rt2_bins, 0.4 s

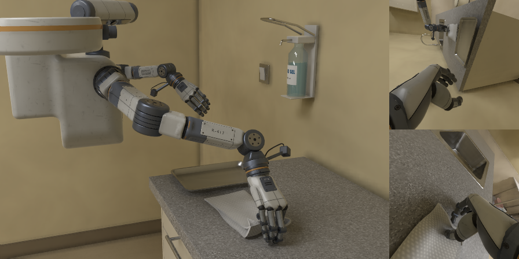R 368 -605 17, -6 7 -100, 11 -99 -7, 36, tips 14 10 125, 20 35 107, 4 86 125, -13 80 122, -27 88 109. L 436 100 170, 66 -10 -74, 14 99 0, 41, tips 15 -19 124, 21 -75 125, 4 -75 126, -12 -75 122, -27 -77 109. Camera -112 -1451 532, 31 92 -26, 95 -32 -1

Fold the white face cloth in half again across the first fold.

0 128 128 128 128 128 128 227 128 128 128 128 128 128 128 123 129 128 116 126 128 128 128 128 128 128 128 128 128 148 128 128 128 128 128 128 128 128 128 128 128 128 128 128 128
